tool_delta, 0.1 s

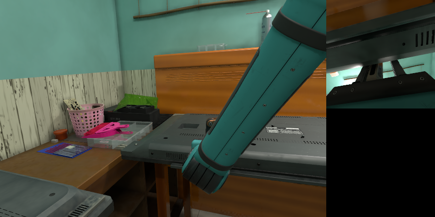R 158 237 630, 35 7 93, -94 0 35, 50. Camera 320, -1 20 98, 100 5 0

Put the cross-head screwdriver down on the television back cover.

R488500485500501500500
